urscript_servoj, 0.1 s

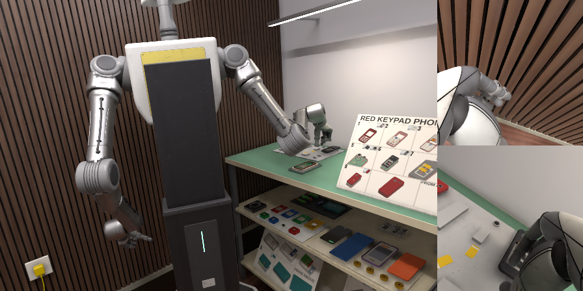R joints -27 24 39 110 23 -66 36, 234 -718 907, 13 7 -99, 46 -89 -1, 12, tips 16 31 122, 18 70 124, 7 47 80, -11 44 71. L joints -41 12 -19 83 14 2 68, 168 249 623, 36 -66 -66, -63 -69 36, 104, tips 9 10 133, 25 -112 135, 6 -113 135, -11 -113 131. Torso joints 877. Base. Camera -1014 68 1319, 95 -18 -25, -22 -97 -11
servoj([-0.4766, 0.4193, 0.6749, 1.9250, 0.3937, -1.1511, 0.6306]) # right
rq_move(226) # right
set_thumb([0.016, 0.031, 0.122]) # right
set_index([0.018, 0.070, 0.124]) # right
set_middle([0.007, 0.047, 0.080]) # right
set_ring([-0.011, 0.044, 0.071]) # right
servoj([-0.7195, 0.2117, -0.3369, 1.4459, 0.2520, 0.0314, 1.1797]) # left
rq_move(0) # left
set_thumb([0.009, 0.010, 0.133]) # left
set_index([0.025, -0.112, 0.135]) # left
set_middle([0.006, -0.113, 0.135]) # left
set_ring([-0.011, -0.113, 0.131]) # left
set_torso([0.877])
set_base([0.000, 0.000, 0.0000])

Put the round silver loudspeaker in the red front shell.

servoj([-0.3679, 0.4055, 0.6770, 1.8679, 0.2260, -1.2339, 0.7688]) # right
set_thumb([0.017, 0.031, 0.122]) # right
set_base([0.000, 0.000, 0.0002])
